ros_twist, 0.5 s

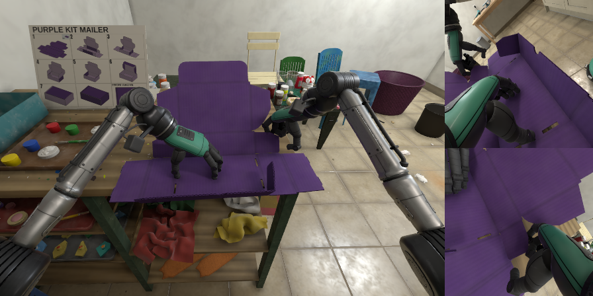R 654 -181 836, -7 -4 -100, 80 59 -8, 32, tips 16 15 108, 15 80 109, 7 44 74, -10 40 66, -21 39 59. L 563 52 816, 0 -1 -100, 0 100 -1, 79, tips 15 1 124, 21 -93 125, 3 -93 124, -12 -95 122, -28 -96 107. Base. Head -2 26. Camera 197 -3 1205, 77 -2 -64, -3 -100 1

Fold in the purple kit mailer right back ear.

right_twist: {linear: {x: -0.076, y: 0.044, z: 0.046}, angular: {x: 0.00, y: 0.00, z: -0.16}}
right_gripper: {position: 0.032}
right_thumb: {thumb_x: 0.000, thumb_y: 0.000, thumb_z: 0.000}
right_index: {index_x: 0.000, index_y: 0.000, index_z: 0.000}
right_middle: {middle_x: 0.000, middle_y: 0.000, middle_z: 0.000}
right_ring: {ring_x: 0.000, ring_y: 0.000, ring_z: 0.000}
right_little: {little_x: 0.000, little_y: 0.000, little_z: 0.000}
left_twist: {linear: {x: 0.000, y: 0.000, z: 0.000}, angular: {x: 0.00, y: 0.00, z: 0.00}}
left_gripper: {position: 0.078}
left_thumb: {thumb_x: 0.000, thumb_y: 0.000, thumb_z: 0.000}
left_index: {index_x: 0.000, index_y: 0.000, index_z: 0.000}
left_middle: {middle_x: 0.000, middle_y: 0.000, middle_z: 0.000}
left_ring: {ring_x: 0.000, ring_y: 0.000, ring_z: 0.000}
left_little: {little_x: 0.000, little_y: 0.000, little_z: 0.000}
cmd_vel: {linear: {x: 0.000, y: 0.000}, angular: {z: 0.000}}
head: {pan: 0.00, tilt: 0.00}
